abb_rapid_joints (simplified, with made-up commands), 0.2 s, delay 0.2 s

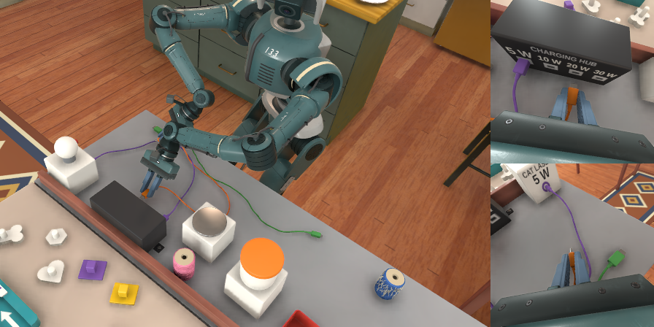R joints 95 10 -122 114 -140 82 127, 457 -33 52, 70 -10 -71, -14 -99 0, 11. L joints 85 29 -107 93 -137 76 103, 586 177 51, 58 28 -77, 44 -90 0, 18. Torso joints 378. Base. Camera 810 987 1097, -40 -56 -73, -87 47 12
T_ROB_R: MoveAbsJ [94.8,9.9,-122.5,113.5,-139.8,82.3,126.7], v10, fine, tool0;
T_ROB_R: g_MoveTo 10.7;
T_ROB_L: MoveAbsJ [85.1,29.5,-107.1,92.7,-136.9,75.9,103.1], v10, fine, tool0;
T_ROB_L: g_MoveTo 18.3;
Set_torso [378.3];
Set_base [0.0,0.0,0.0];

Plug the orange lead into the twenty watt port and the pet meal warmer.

T_ROB_R: MoveAbsJ [94.9,10.0,-122.4,113.6,-139.7,82.4,126.7], v10, fine, tool0;
T_ROB_R: g_MoveTo 0.4;
T_ROB_L: MoveAbsJ [84.7,29.2,-107.0,90.1,-136.8,74.2,101.7], v60, fine, tool0;
T_ROB_L: g_MoveTo 7.2;
Set_base [0.1,0.1,0.0];
